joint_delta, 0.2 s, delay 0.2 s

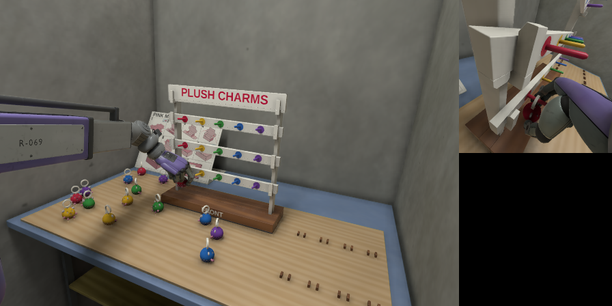R joints -17 79 154 -43 -67 113, 756 93 110, 34 7 -94, 25 -97 1, 37, tips 15 22 122, 24 74 123, 7 74 123, -8 28 67, -17 31 58. Torso joints 695. Base. Camera 16 -500 515, 84 46 -30, 49 -87 4

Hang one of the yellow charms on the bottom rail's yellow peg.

R500500500500500500504t500498500i500502500m500502500r499502510l499501510 B500500500
